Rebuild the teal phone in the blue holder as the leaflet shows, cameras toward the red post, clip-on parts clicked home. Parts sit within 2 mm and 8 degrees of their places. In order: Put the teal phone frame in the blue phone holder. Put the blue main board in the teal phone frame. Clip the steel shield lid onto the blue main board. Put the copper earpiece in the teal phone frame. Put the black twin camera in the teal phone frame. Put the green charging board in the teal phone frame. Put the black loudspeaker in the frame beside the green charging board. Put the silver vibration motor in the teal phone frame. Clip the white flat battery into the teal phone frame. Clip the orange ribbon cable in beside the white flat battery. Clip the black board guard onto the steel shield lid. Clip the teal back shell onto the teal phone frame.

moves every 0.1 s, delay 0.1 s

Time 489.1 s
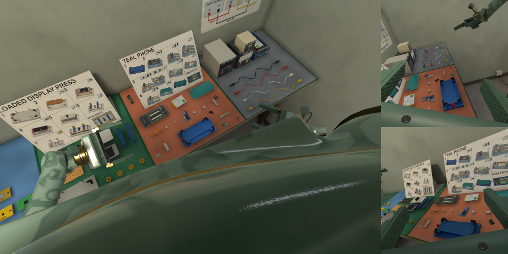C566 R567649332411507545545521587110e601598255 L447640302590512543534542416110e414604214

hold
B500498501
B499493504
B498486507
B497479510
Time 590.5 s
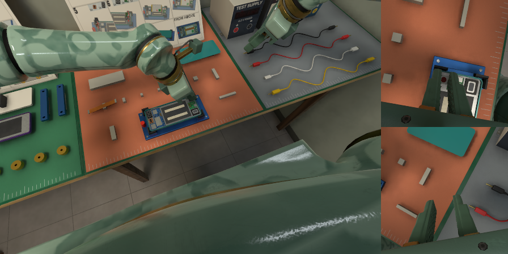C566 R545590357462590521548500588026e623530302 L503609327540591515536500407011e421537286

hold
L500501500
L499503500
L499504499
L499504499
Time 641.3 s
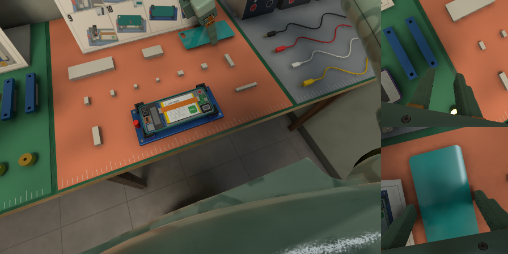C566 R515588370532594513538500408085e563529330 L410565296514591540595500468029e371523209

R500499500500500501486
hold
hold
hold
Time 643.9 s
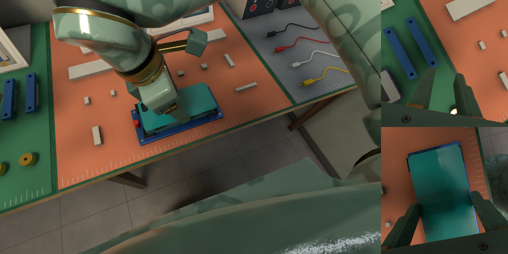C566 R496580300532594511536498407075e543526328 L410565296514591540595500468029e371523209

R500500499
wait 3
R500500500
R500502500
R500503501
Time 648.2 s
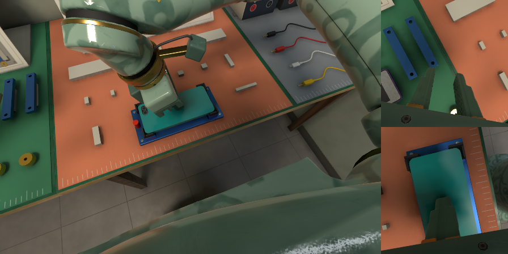C566 R496583301532594511536498407000e543528328 L409565296514591540595500468029e371523209

R501509500
R501512500
R501513500
hold
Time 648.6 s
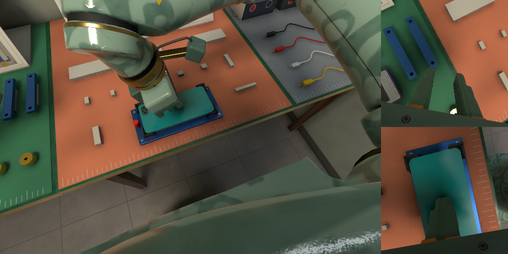C566 R496583301532594511536499407000e543528329 L409565296514591540595500468029e370523210

R501513500
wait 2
R501509500
R501505500
R500500499
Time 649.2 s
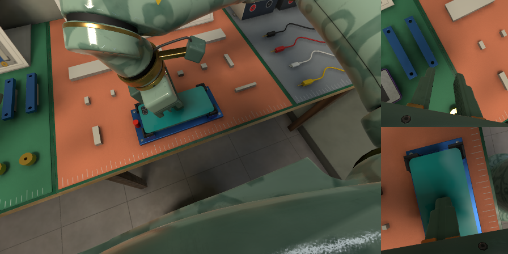C566 R496583301532594511536498407000e543528328 L410565296514591540595500468029e371523210

R501495500
R506490505500496500500
R512486512500492500500
R520484521501485499500
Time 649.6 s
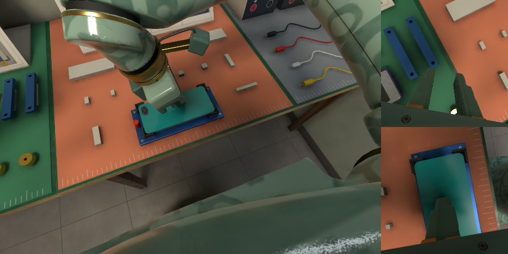C566 R499579303532594513542498409000e547524329 L410565296514591540595500468029e371523209

R525484529501478499510
R527484531501474499500
R527485530502473498522
R527486529503474498500
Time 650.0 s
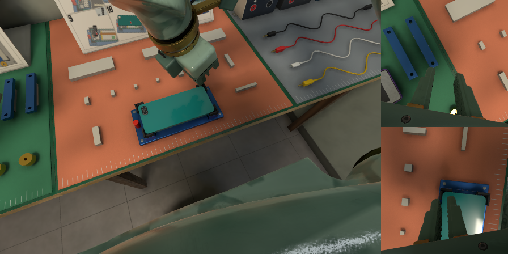C566 R510573316526593525572499430024e563513328 L410565296514591540595500468029e371523209

R527487530503474499515
R527488530503474499500
R527489530503474499515
R527489531503473499500
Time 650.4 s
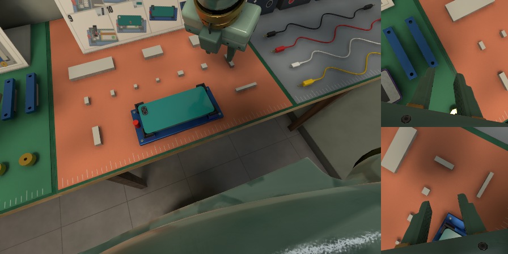C566 R522568330514592536593500464054e585509323 L410565296514591540595500468029e371523209

R527490530502474499506
R526492527502478499500
R523495524502482499500
R516498517502489500500
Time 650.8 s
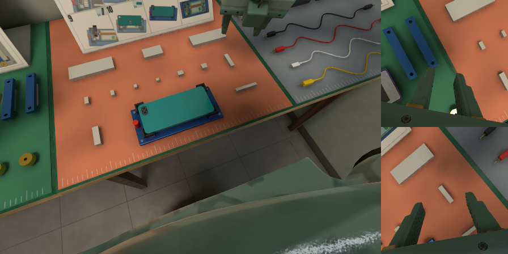C566 R533564342501591541600500497060e604512314 L409565296514591540595500468029e371523209

R510501510501495500500
R505501505
hold
R500500499
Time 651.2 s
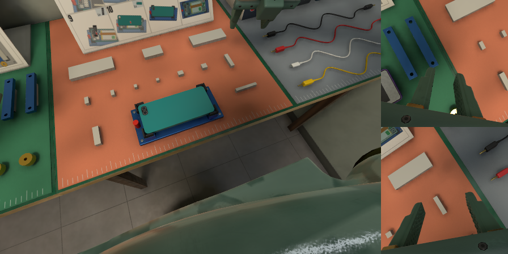C566 R535565345499591542600500502060e608514312 L410565296514591540595500468029e371523209

hold
hold
hold
hold
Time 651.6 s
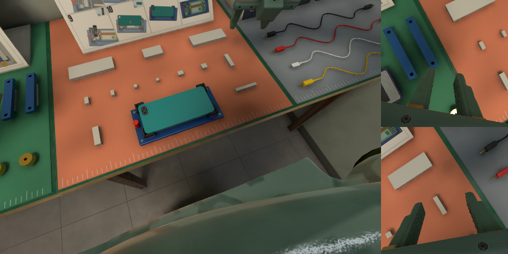C566 R535565345500591542600500502060e608514313 L410565296514591540595500468029e371523209

hold
hold
hold
hold
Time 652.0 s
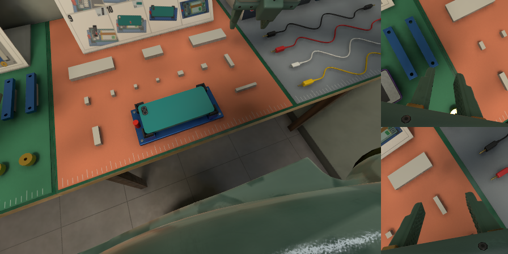C566 R535565345500591542600500502060e608514313 L410565296514591540595500468029e371523209

done
